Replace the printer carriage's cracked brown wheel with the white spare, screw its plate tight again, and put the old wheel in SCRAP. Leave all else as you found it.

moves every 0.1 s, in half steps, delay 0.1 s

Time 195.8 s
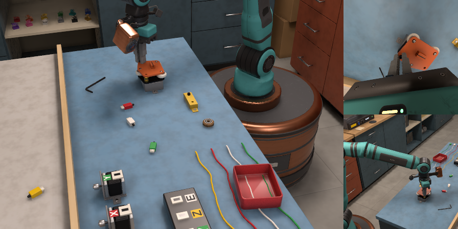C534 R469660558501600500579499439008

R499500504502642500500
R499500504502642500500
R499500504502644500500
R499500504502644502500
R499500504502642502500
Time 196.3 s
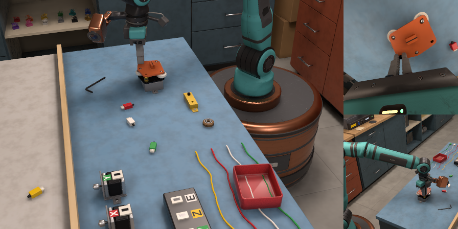C534 R469660558501600499491499400008

R499500504502642500500
R499500504502642500500
R499500504502642500500
R499500504502642500500
R499500504502642500500
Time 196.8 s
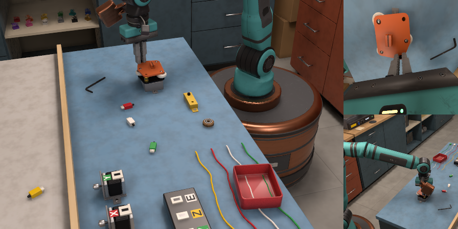C534 R469660558500600499411500454008

R499500504500642500500
R499500504500642498500
R499500504500612498500
R499500504500568498500
hold
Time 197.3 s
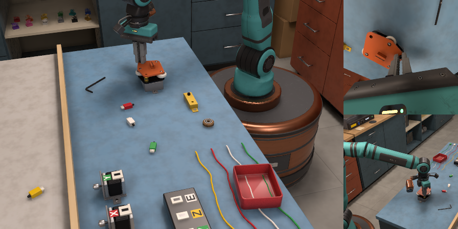C534 R469660558500600499412500548008

hold
hold
hold
R499500504502456500510
R499500504502410500507
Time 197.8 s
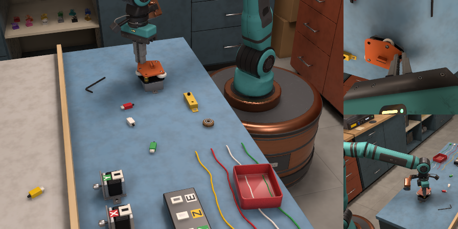C534 R469660558500600499419501558008

R500500502500376500500
R500498502500364500500
R500498502498360502500
R500498502498358502500
R500500502498358502500
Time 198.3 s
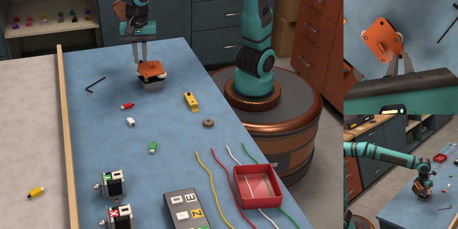C534 R469660558501600500401501485015

R500500502500358500500
R500500504500358500500
R500500504500360500500
R500498504498360500500
R500498502498360500500
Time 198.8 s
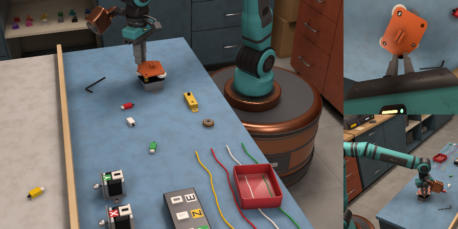C534 R469660558500600501460501408015

R498498502498358500500
R498500502498358500500
R498500502498358500500
R500500504498360500500
R500498504500360500500
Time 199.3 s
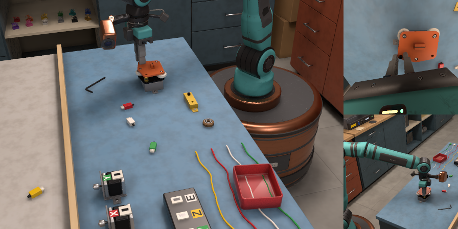C534 R469660558500600500556500417015

R500498504500360500500
R498498502500358498500
R498500502500358498500
R498500502500358498500
R500500502500358500500
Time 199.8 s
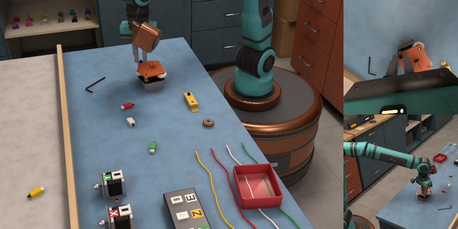C534 R469660558500600500600500503015

R500498502500360500500
R500498502500360500500
R498500502500360500500
R498500502500358500500
R498500502500358500500
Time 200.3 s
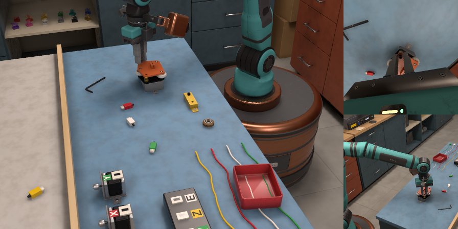C534 R469660558500600500551501586015

R500498502502358500500
R500498502502360500500
R500500502502386500500
R500500504500430500500
hold
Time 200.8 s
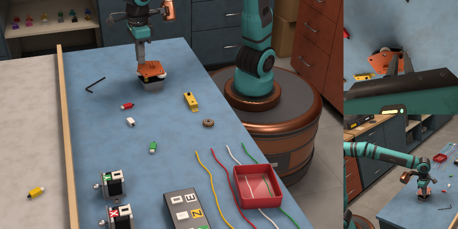C534 R469660558500600500457500590015

hold
hold
hold
R498500502500500500484
hold
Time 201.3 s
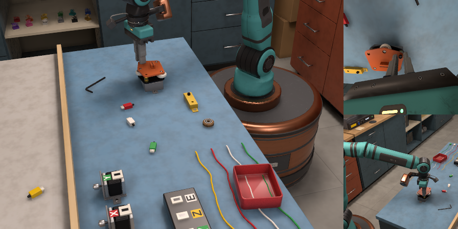C534 R469660558500600500446500584015

hold
hold
R498500502500510500500
R498500502500550500500
R498500502500592500500
R498500502500624500500
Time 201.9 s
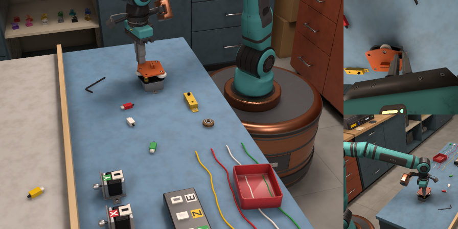C534 R469660558500600500452500587009

R498500502500636500500
R499500504500640500500
R499500504500642500500
R499500504498644500500
R499500504498644500500
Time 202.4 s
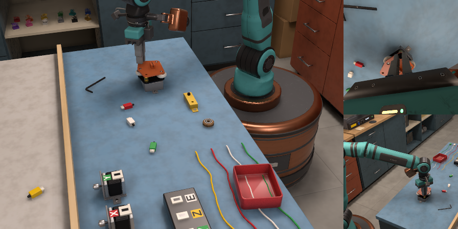C534 R469660558500600500540500592009

R499500504500644500500
R499500504500642500500
R499500504500642500500
R499500504500642502500
R499500504500642502500
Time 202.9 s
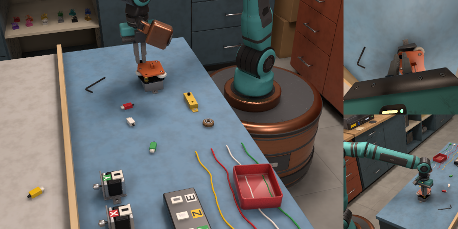C534 R469660558501600500599499515009

R499500504500644502500
R499500504500644502500
R499500504500644502500
R499500504500642500500
R500500504502642500500
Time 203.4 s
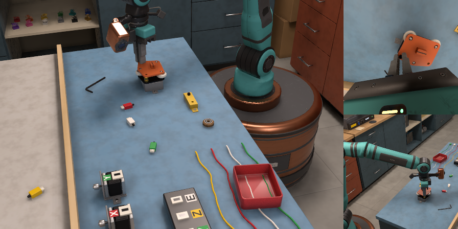C534 R469660558501600500565499424009

R500500504502642500500
R500500504502642500500
R500500504502640500500
R500500504502640500500
R500500504502640500500
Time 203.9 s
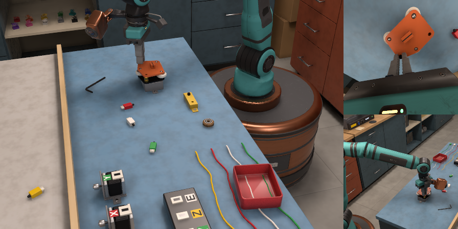C534 R469660558500600499470499405009

R500500504502642500500
R500500504502642500500
R500500504502642498500
R500500502502642498500
R500500502500642498500
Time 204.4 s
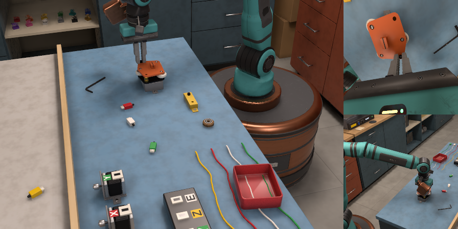C534 R469660558499600500403499474009

R498500502500640498500
R498500502500608498500
R498500502500566498500
hold
hold
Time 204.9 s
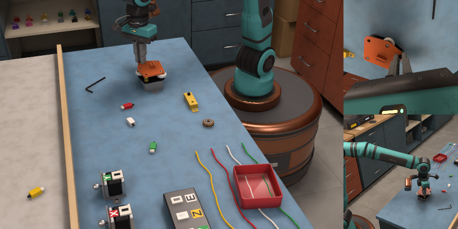C534 R469660558500600500417500556009

hold
hold
R498500502500456500510
R498500502500414500507
R498500502500380500500
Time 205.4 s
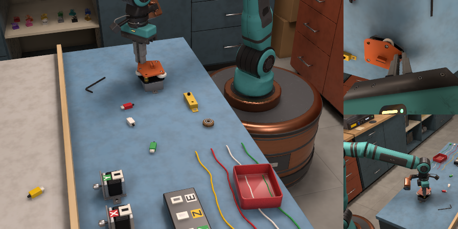C534 R469660558500600500417500556012

R500500504498368500500
R500498504498366500500
R500498504498364502500
R500500502498364502500
R500500502500364502500
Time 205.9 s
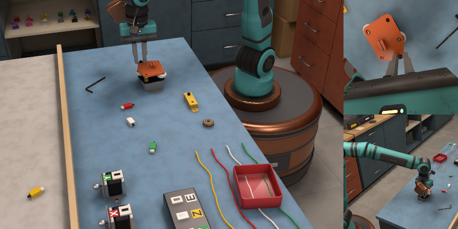C534 R468660558501600500405501470016

R500500502500366500500
R500500502500366500500
R500500504498366500500
R500500504498366500500
R500500504498366500500
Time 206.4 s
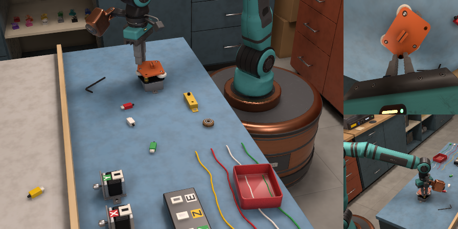C534 R469660558500600501470501405016

R500500502498366500500
R498498502498366500500
R498498502500366500500
R498500502500366500500
R500500502500364500500
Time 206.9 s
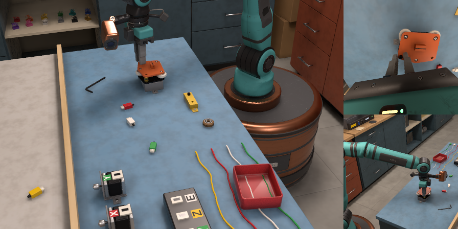C534 R469660558500600500561500420016

R500500502500364498500
R500498504500372498500
R498500502500408498500
hold
hold
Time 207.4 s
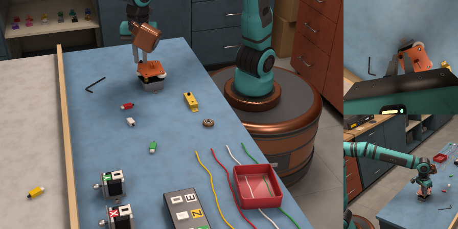C534 R469660558500600500600500498016

hold
R500498504
hold
R500498504500500500484
hold
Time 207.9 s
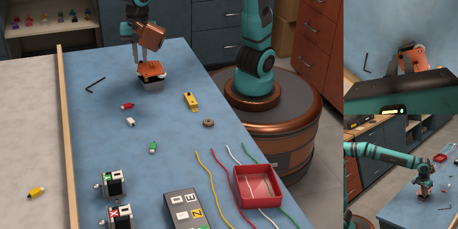C534 R469660558500600500600500506016

hold
hold
R500500502498522500500
R500500502498562500500
R500500502500600500500
R498500502500624500500
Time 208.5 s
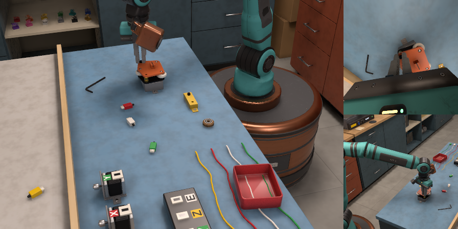C534 R469660558500600500600500495009

R498500502500632500500
R498500502500634502500
R498500502500634502500
R498500502500632502500
R498500502500632502500
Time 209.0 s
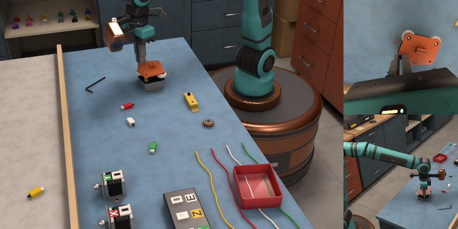C534 R469660558501600500557500418009

R498500502500634502500
R498500502500634502500
R499500504500634500500
R500500504500634500500
R500500504502634500500
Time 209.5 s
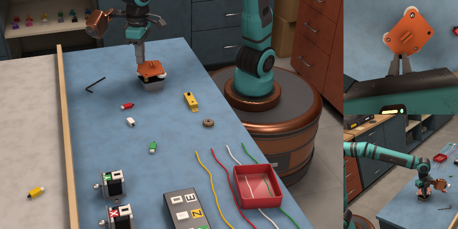C534 R469660558500600499467499406009

R500500504502634500500
R500500502502634498500
R500500502500634498500
R500500502500636498500
R499500504500612498510
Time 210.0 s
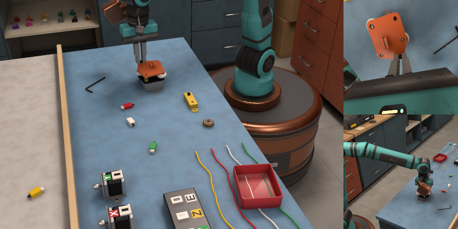C534 R469660558500600500404500472009

R499500504500572498508
hold
R500498502
hold
hold
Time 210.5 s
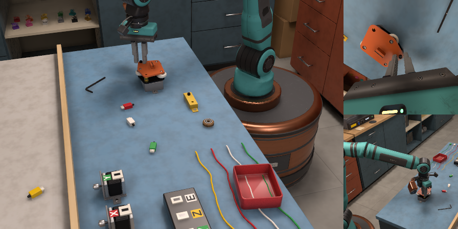C534 R469660558500600500403500522017

hold
R500500502500454500500
R500500502500408500500
R498500502500372500500
R499498504500358502500
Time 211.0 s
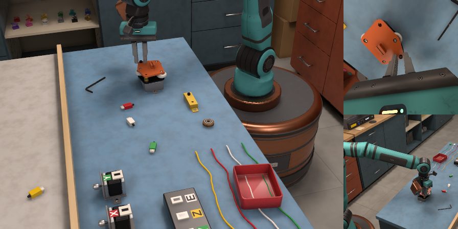C534 R469660558501600500400501493017

R499498504500354502500
R500498504498354500500
R500500502498354500500
R500500502498354500500
R500500502498354500500
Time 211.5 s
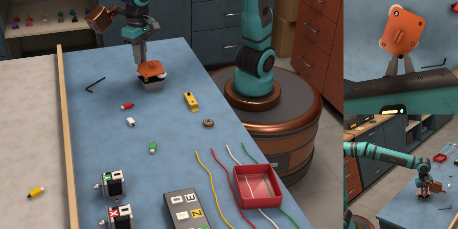C534 R469660558500600500454500411017

R500498502500362500500
R500498504500400500500
hold
R500500504498480500500
R498500502
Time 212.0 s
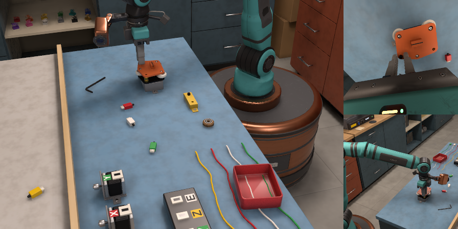C534 R469660558500600501527501404017

hold
hold
R500500502500500500483
hold
hold
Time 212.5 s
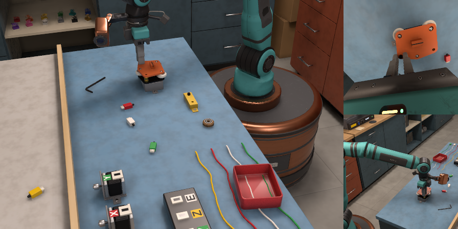C534 R469660558500600500528500404009

hold
R500500504500524500500
R500500504500568500500
R500500504500610500500
R498500502500634500500
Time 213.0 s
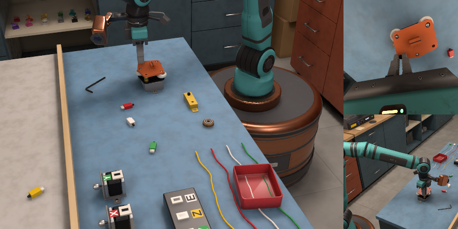C534 R469660558500600500508500400009

R498500502500644500500
R499498504500646500500
R500498504502646500500
R500498504502646500500
R500498502502622498510
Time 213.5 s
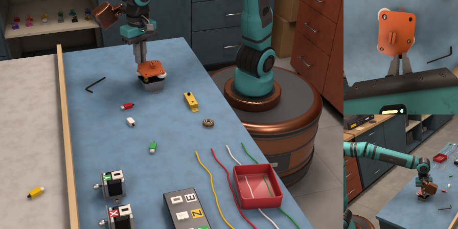C534 R469660558500600499420499441009

R500500502500578498508
hold
hold
hold
hold
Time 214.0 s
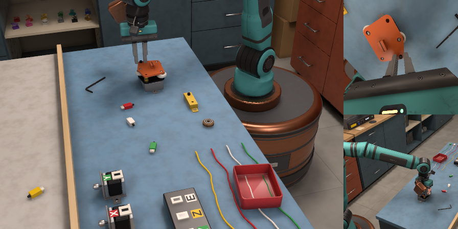C534 R469660558500600500402500481017

hold
R499486504
R500476504500498500500
R500466502500488500500
R506466497500470500500
R524468479500440500500
R547474458500412500500
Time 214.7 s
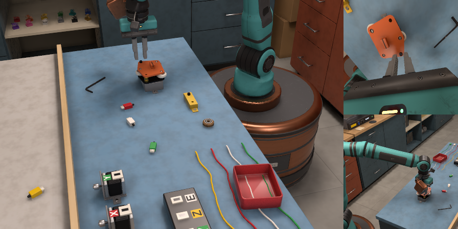C534 R469656558500600500403500475017

R573482436500388500500
R591492422500374500503
R600496413498366500500
R604498410498362500500
R603500408498362500500
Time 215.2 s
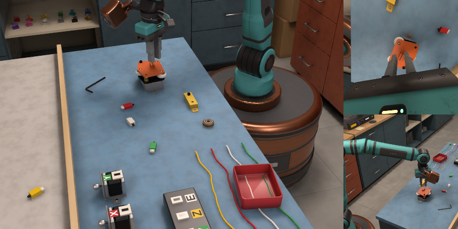C534 R483652545500600501447501415020

R602504411498362498500
R591518420498362498500
R576534434498362498500
R555558453498368498500
R535576471498380498500
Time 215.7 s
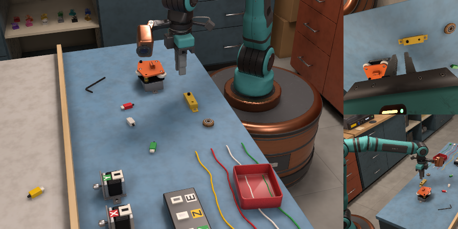C534 R503655528499600501541501409020

R517574488498406498500
R508562497500432498500
R502544502498462498500
R500534502
hold
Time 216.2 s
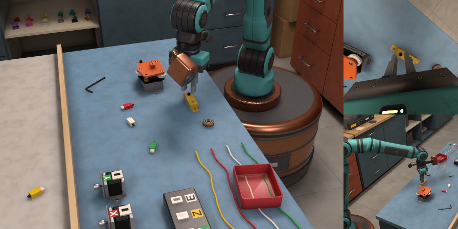C534 R507668524500600500588500452020

R498510502500500500500
hold
hold
hold
hold
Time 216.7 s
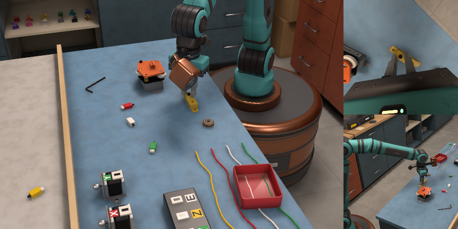C534 R507671524500600500589500454020

R500498502500500500480
hold
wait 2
R500492504
R500478504
R500464504500490500500
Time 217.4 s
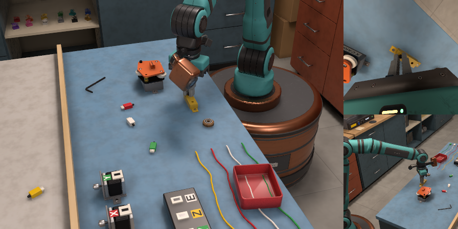C534 R507670524500600500589500454008

R500458504500470500500
R496448502500440500500
R493438505500408500500
R485432508500384500500
R475436513500370498500
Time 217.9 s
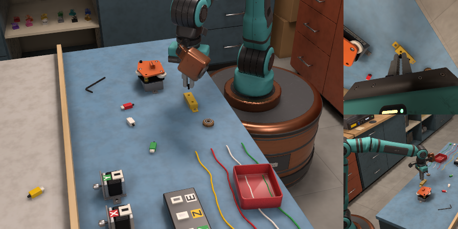C534 R507662524500600500598500480008

R462448519500368498500
R449464525500368498500
R437478530500370500500
R428488533500372500500
R422494536500372502500
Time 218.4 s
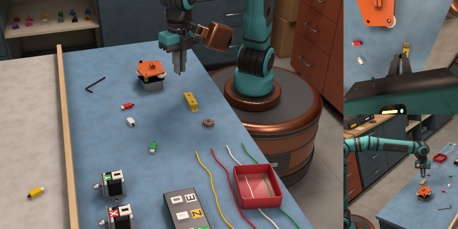C534 R499652527500600499575500566008

R420498536500372502500
R418500538500372502500
R420502538502370502500
R422504536502370502500
R437510530502384502500
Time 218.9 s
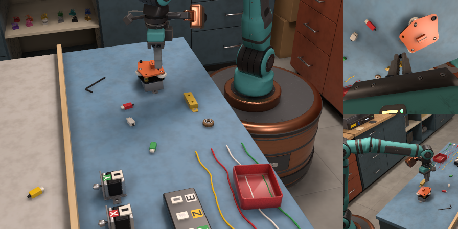C534 R483651534500600499493501600008

R458518519500408502500
R479524513500440502500
R493522507500468500500
R499516504
R498508502500496500500
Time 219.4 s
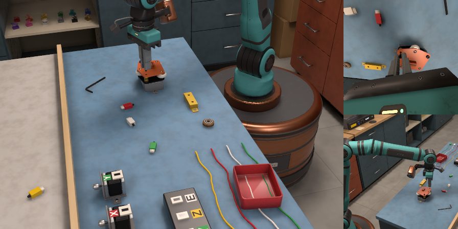C534 R475655537500600500437500578008

hold
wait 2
R500500502
R500502502
R500506502
R500512504
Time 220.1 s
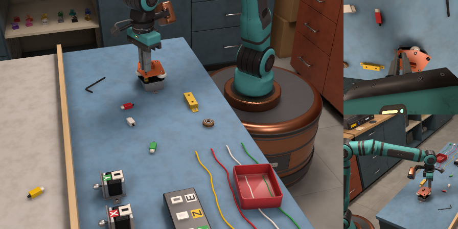C534 R474656537500600500436500577008

R500514504
R500514504
R500510502
hold
R498502502
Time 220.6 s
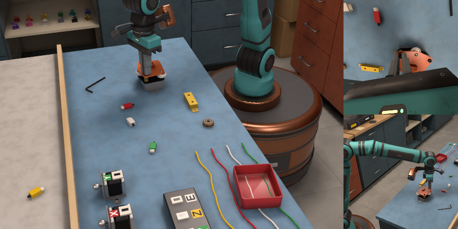C534 R475659537500600500436500577008

hold
hold
R498500502500544500500
R498500502500590500500
R498500502500624500500
R498500500498638500500
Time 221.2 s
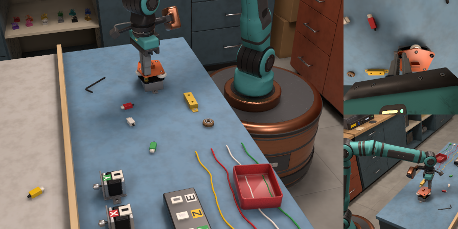C534 R475659537500600500460500592008

R498500500498640500500
R498500500498642500500
R498500500498642500500
R498500502498642500500
R498500502498642500500
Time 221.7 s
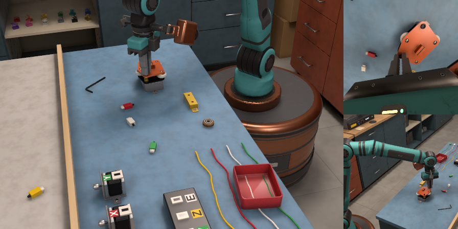C534 R475659537500600500555500584008

R498500502500644500500
R498500502500642500500
R498500502500642502500
R498502502500642502500
R498502502500642502500
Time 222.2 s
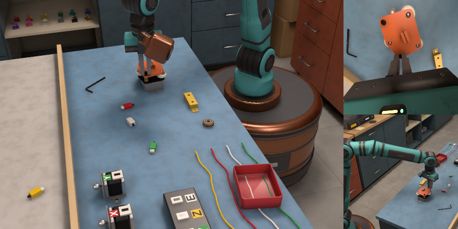C534 R474659537501600500600499498008

R498502502498642502500
R499502504498640502500
R499502504500640502500
R499502504500642500500
R499502504500642500500
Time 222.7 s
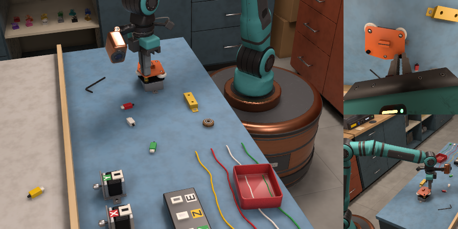C534 R474659537500600500552500414008

R499502504500642500500
R499502504500640500500
R500502504502640500500
R500502504502642500500
R500502502502642500500
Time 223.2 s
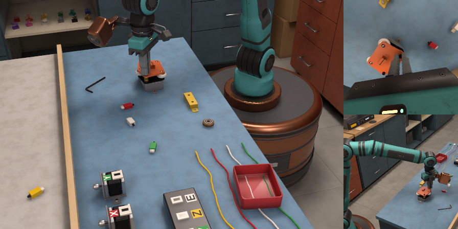C534 R474659537500600499455499410008

R500502502500642500500
R500502502500642500500
R500502502500642500500
R500502502500640498500
R500502502500640498500
